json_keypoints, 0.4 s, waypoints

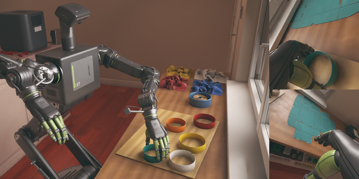R 301 -412 235, 0 0 -100, 100 0 0, 96, tips 15 -12 123, 21 106 124, 4 106 125, -13 107 122, -28 104 102. L 534 -82 41, 0 -1 -100, -81 58 0, 96, tips 15 9 124, 21 -103 125, 4 -104 125, -12 -104 122, -28 -100 104. Base. Camera 949 -957 728, -46 80 -38, 87 50 -1
{"right": {"points": [300.7, -412.4, 355.2, 242.6, -412.1, 235.3, 358.6, -412.1, 235.2], "thumb": [14.9, -12.0, 123.1], "index": [21.1, 105.6, 124.2], "middle": [3.9, 106.3, 125.3], "ring": [-12.5, 106.7, 121.6], "little": [-28.2, 104.3, 102.2]}, "left": {"points": [534.4, -80.3, 161.3, 486.9, -47.9, 41.1, 581.3, -115.3, 41.5], "thumb": [15.0, 9.4, 123.9], "index": [20.9, -102.5, 125.2], "middle": [4.2, -104.3, 125.1], "ring": [-12.4, -104.0, 121.5], "little": [-28.1, -100.3, 104.2]}, "base": [0.0, 0.0, 0.000]}

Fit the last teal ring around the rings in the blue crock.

{"right": {"points": [300.8, -412.1, 355.3, 242.7, -412.0, 235.4, 358.7, -412.0, 235.3]}, "left": {"points": [534.5, -80.4, 161.3, 498.9, -56.4, 41.2, 569.4, -106.8, 41.5], "thumb": [15.5, -19.6, 126.7], "index": [20.9, -87.0, 127.8], "middle": [4.3, -95.4, 126.1], "ring": [-12.4, -98.1, 121.4], "little": [-28.1, -98.4, 105.1]}, "base": [-0.1, 0.0, 0.000]}
